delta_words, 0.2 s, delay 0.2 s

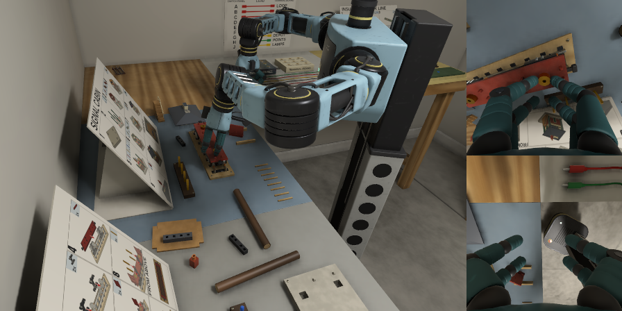R 70 488 1137, 0 100 0, 94 0 34, 57, tips 19 -37 119, 19 36 119, -19 36 119, -19 -36 119. L -44 519 773, -23 97 0, -1 0 -100, 16, tips 19 16 132, 19 -17 131, -19 -15 131, -19 15 131. Base. Camera 588, 3 58 82, 100 -4 0

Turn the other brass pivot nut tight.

R right 0 tipaway 0 close 1t500500500i500501500m500500500r500500500 L right 2 down 2 away 9 cw 29 close 16t500494498i500508497m500507497r500493497 B500500500
